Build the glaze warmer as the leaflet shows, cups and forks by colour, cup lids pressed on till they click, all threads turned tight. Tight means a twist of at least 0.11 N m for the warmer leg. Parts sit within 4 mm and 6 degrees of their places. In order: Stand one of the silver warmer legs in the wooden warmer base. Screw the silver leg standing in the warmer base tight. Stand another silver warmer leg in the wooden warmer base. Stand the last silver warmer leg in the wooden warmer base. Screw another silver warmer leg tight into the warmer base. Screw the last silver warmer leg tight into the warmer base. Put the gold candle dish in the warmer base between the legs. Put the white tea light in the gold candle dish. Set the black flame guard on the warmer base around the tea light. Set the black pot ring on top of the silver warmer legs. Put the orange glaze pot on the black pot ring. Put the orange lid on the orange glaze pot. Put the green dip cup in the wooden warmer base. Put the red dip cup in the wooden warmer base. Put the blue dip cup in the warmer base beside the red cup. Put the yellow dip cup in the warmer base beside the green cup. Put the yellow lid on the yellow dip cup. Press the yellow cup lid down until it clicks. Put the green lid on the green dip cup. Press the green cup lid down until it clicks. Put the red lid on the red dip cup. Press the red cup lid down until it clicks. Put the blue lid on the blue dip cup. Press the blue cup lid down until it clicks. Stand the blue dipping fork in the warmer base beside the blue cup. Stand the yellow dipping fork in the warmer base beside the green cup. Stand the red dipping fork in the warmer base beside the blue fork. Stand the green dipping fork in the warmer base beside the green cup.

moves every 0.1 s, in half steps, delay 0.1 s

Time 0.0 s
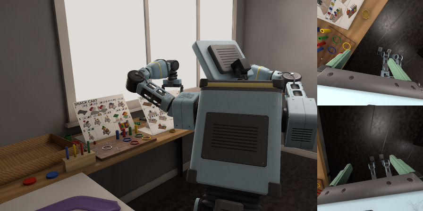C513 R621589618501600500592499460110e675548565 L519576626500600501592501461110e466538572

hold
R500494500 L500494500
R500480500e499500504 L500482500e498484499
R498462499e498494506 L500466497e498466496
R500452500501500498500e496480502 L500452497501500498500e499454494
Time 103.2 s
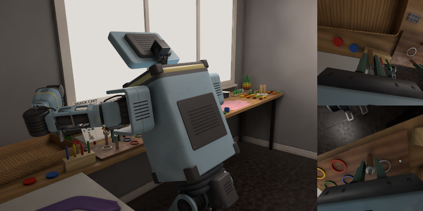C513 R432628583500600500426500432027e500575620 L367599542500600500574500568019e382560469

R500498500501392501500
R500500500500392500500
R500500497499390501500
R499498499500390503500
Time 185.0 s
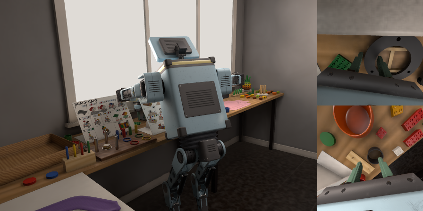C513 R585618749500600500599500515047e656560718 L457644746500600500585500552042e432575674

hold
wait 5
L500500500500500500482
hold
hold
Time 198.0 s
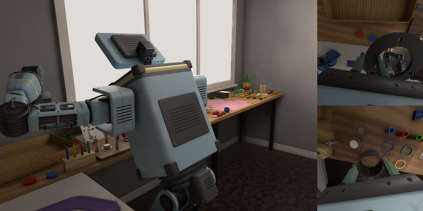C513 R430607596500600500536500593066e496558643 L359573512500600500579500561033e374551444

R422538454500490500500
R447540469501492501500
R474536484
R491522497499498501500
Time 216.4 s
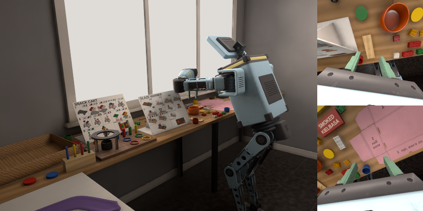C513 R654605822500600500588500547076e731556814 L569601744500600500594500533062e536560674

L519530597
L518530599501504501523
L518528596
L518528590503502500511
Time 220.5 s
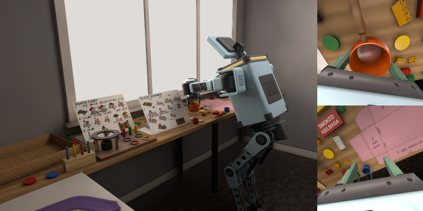C513 R654605822500600500588500547076e731556814 L575625779500600501595500532098e556571704

L497392492500494500500
L490396485500492500500e486444492
L483400472499490501500e479444479
L476406456499490501500e470450465
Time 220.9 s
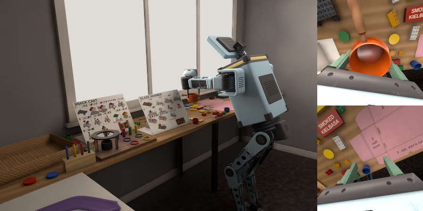C513 R654605822500600500588500547076e731556814 L573602777500600501593500538098e553560703

L468416444500492500500e463444452
L460428433500492500500e457444435
L454440424500490500500e458444428
L451452418499490499500e458460417
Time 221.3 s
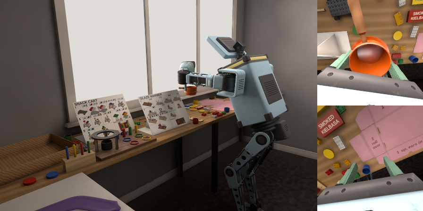C513 R654605822500600500588500547076e731556814 L566585763500600501590500544098e546548693

L450458414500492500500e464464417
L448462413499492501500e469462411
L447462411499492501500e474474410
L450464411500494500500e478486411
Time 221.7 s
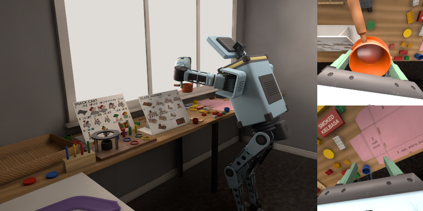C513 R654605822500600500588500547076e731556814 L555576745500600500586500550098e537539674

Re500500500 L448464413500494500500e486474408
L448462413499492499500e492476408
L450462414500492500500e496486415
L450464414499492501500e503480411
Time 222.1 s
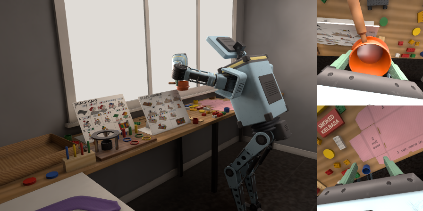C513 R654605822500600500588500547076e731556814 L544568725500600501584499555098e534535654

L450464414499492501500e506486416
L451462418500492500500e508494426
L454468424500492500500e512490433
L465474441e512488450
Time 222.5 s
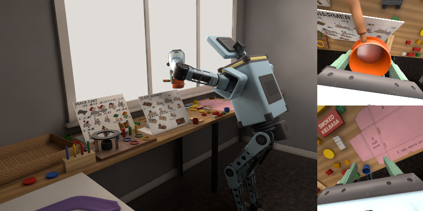C513 R654605822500600500588500547076e731556814 L533560707500600501580499560098e535532636

L477480461499496501500
L488490480
L496496496
hold
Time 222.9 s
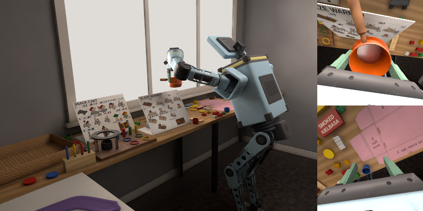C513 R654605822500600500588500547076e731556814 L529557699500600500579500562098e537531628

hold
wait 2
B501501500
B502503500
B504507500
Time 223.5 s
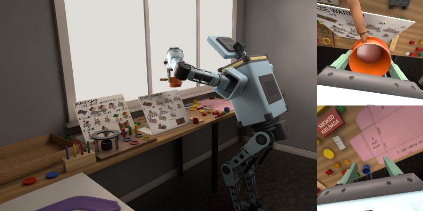C513 R653605822500600500588500547076e730556814 L528557699500600500579500562098e537531629

B507512500
B509516500
B511519499
B514522499
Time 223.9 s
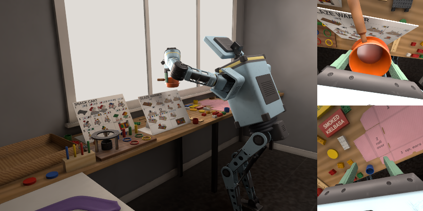C513 R647605820500600500588500547076e725556813 L522557698500600500579500562098e531531627

B516525500
B517528500
B518530499
B519532499
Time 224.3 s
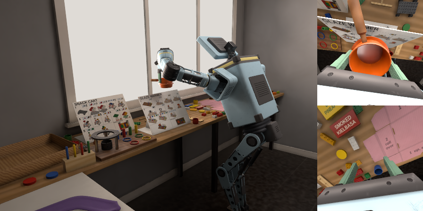C513 R634605818500600500588500547076e713556810 L509557695500600500579500562098e519531625

B520534500
B522536500
B523537499
B523538499
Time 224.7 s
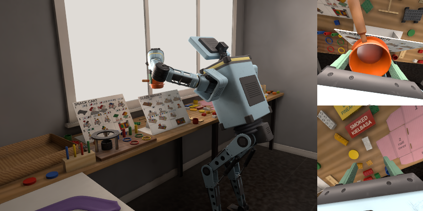C513 R617605813500600500588500547076e696556806 L492557691500600500579500562098e502531621

B523538499
B523538499
B522538499
B521536500
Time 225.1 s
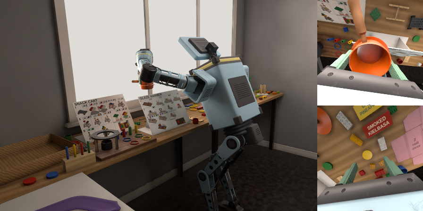C513 R598605809500600500589500546076e677556801 L472557687500600500579500561098e482531617

B521535500
B520533499
B519531499
B518529500
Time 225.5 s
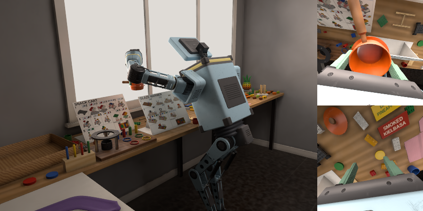C513 R581605805500600500589500546076e660556797 L455557683500600500579500561098e465531613

B516526500
B514523499
B512520499
B510517500
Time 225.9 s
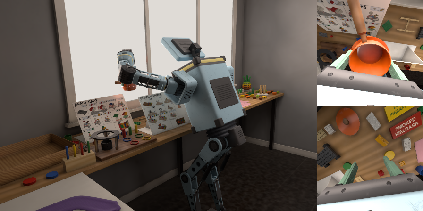C513 R568605802500600500589500546076e647556794 L442557681500600500579500561098e451531610

B507513500
B505509500
B503505500
hold
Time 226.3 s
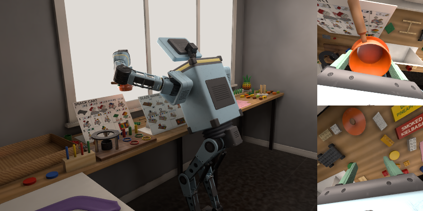C513 R563605801500600500589500546076e640556792 L436557679500600500579500561098e444531609

hold
hold
hold
hold
R489506512500500500496
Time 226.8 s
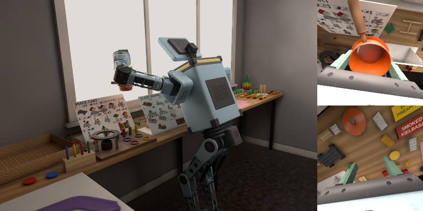C513 R563605801500600500589500546076e640556792 L437557679500600500579500561098e444531609

R475512526500498500487
R461522540500496500500
R449528553500496500491
R440530562500496500500
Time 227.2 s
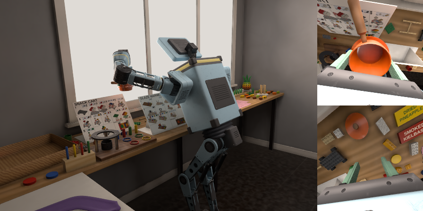C513 R558608806500600500588500547063e634557794 L436557679500600500579500561098e444531609

R439532563500496500491
R442530561500496500500
R446528556503496500497
R458522543503496500500
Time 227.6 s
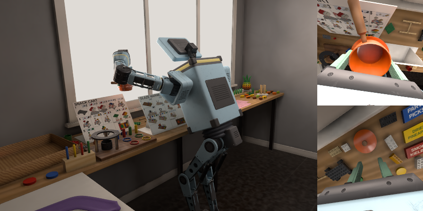C513 R545614820500600499587500550045e618560796 L436557679500600500579500561098e444531609

R472514529
R486506514
R496502504
R501500501
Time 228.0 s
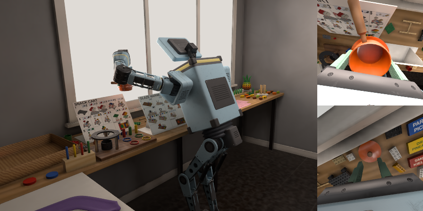C513 R538618826501600500586500552042e609562796 L436557679500600500579500561098e444531609

hold
hold
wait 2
R500516500
R501536499
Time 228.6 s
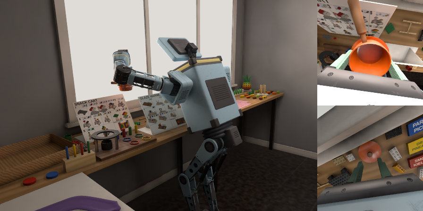C513 R538618827500600500586500551042e609562796 L436557679500600500579500561098e444531609

R501558496499498501500e501514499
R501568496e497522497
R501566499
R501556499
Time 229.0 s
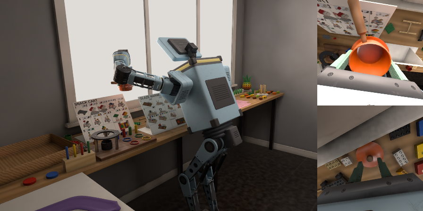C513 R538631826500600500585500552042e609566796 L436557679500600500579500561098e444531608

R500540500
R499526499
R499514499
R500506500
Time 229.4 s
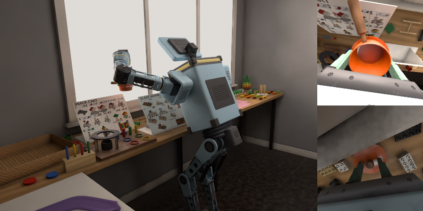C513 R538639826500600500585500552042e608570795 L436557679500600500579500561098e444531608

hold
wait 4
R500498500500500500474
hold
hold
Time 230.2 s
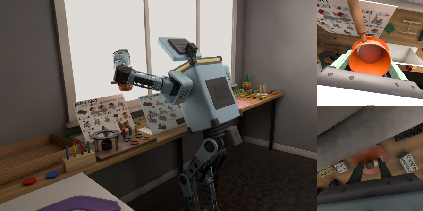C513 R538639826500600500585500552042e608570795 L436557679500600500579500561098e444531608

hold
hold
hold
hold
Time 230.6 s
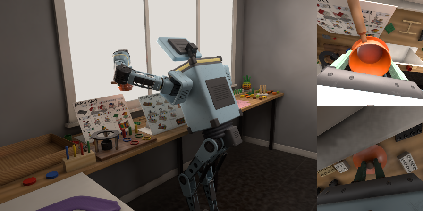C513 R538639826500600500585500552021e608570795 L436557679500600500579500561098e444531608

hold
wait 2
R503480500
R504456498500498500500
R507428493500496500500
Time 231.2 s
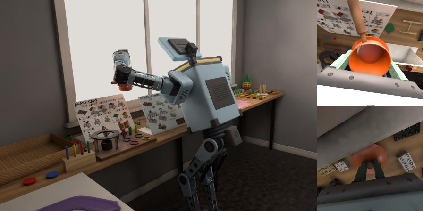C513 R538636826500600500585500552021e608570795 L436557679500600500579500561098e444531608

R512408487500494500500
R517396486500494500500
R518396484500492500500
R519396483500492500500
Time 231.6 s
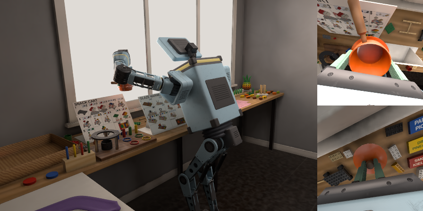C513 R541616823500600500583500556021e614562796 L436557679500600500579500561098e444531608

R519396483499494499500
R519396483499494499500e514454500
R519394483500492500500
R521394484500492500500
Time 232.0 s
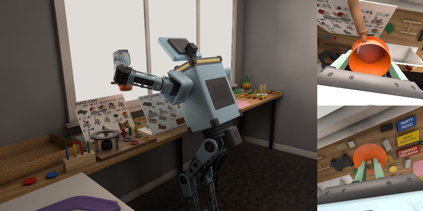C513 R546593819500600500580500561021e618553796 L436557679500600500579500561098e444531608

R521396484500494500500
R519400483500494500500e506452494
R517408483500494500500e507438490 Le500500500
R514426488500494500500e505442489
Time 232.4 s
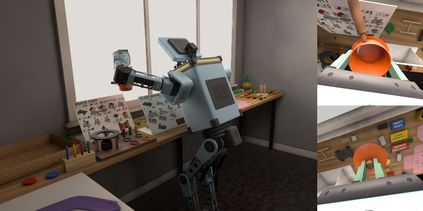C513 R550571815500600500576500565021e620544796 L436557679500600500579500561098e444531609

R510452493e507460490
R504476496
hold
hold
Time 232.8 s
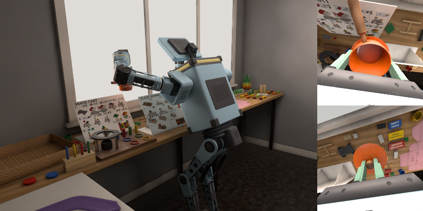C513 R552562814500600500575500566021e622534794 L436557679500600500579500561098e444531609

hold
R500498500
B500501500
B499503500
B498505500
B498508500
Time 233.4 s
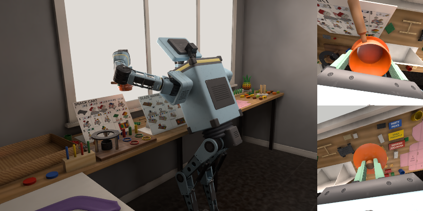C513 R552562814500600500575500566021e621534793 L436557679500600500579500561098e444531608

B497511500
B497513500
B496514500
B496516499
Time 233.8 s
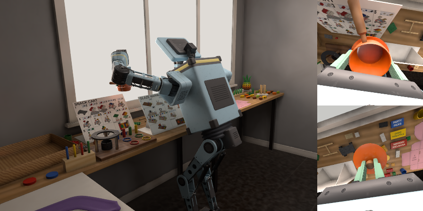C513 R549562810500600500575500566021e619534789 L434557675500600500579500561098e441531604

B495519499
B495521500
B494523500
B493525500
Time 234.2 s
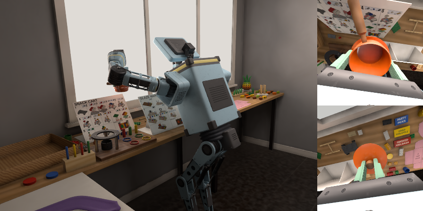C513 R545562803500600500575500566021e615534782 L429557668500600500579500561098e437531597

B493526499
B493528499
B492530500
B492531500
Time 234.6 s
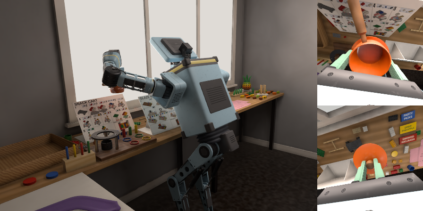C513 R539562793500600500575500566021e609534772 L423557658500600500579500561098e430531587

B492533500
B491534499
B491535499
B491536499
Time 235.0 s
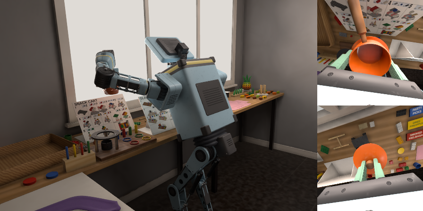C513 R531562780500600500575500566021e601534759 L415557646500600500579500561098e422531575

B490537500
B490538500
B490538499
B490539499
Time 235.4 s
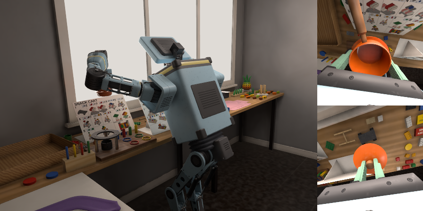C513 R523562766500600500575500566021e592534745 L406557631500600500579500561098e413531561

B490539500
B490540500
B490540499
B489540499
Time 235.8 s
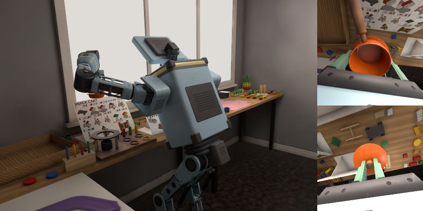C513 R513562750500600500575500566021e583534730 L397557617500600500580500561098e404531546

B489540499
B490539499
B490539500
B490538500
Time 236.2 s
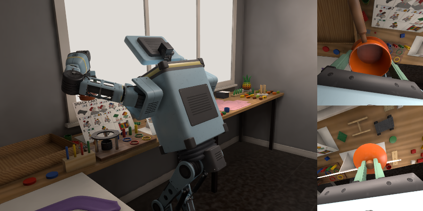C513 R504562735500600500576500565021e574534714 L387557601500600500580500560098e394531531

B490538499
B491537499
B491536500
B491535500
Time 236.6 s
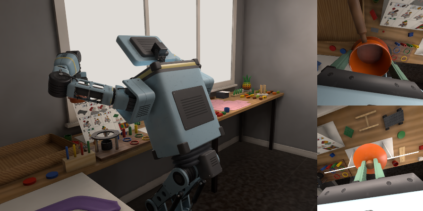C513 R495562720500600500576500565021e565534699 L378557587500600500580500560098e385531516

B491534499
B491532499
B492531500
B493530500
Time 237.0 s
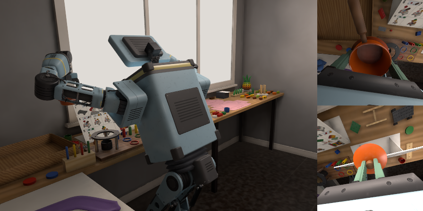C513 R487562707500600500576500565021e557534686 L370557574500600500580500560098e376531503

B493529499
B493527499
B493524500
B494523500
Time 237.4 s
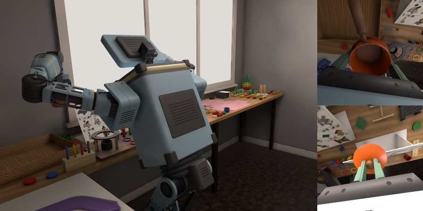C513 R480562696500600500576500565021e550534675 L362557563500600500580500560098e369531493

B495521500
B495519500
B495517500
B496515499
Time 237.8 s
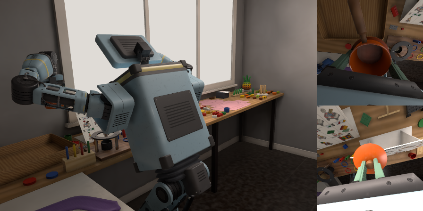C513 R475562688500600500576500565021e544534667 L357557555500600500580500560098e364531484

B497512499
B498510500
B498508500
B498506500
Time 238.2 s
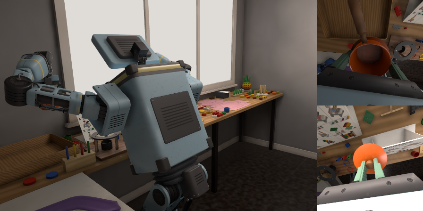C513 R472562683500600500576500565021e541534662 L354557550500600500580500560098e361531480

hold
hold
hold
hold
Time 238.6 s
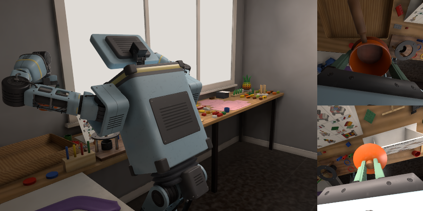C513 R471562682500600500576500565021e541534660 L354557549500600500580500560098e360531478

hold
hold
hold
hold
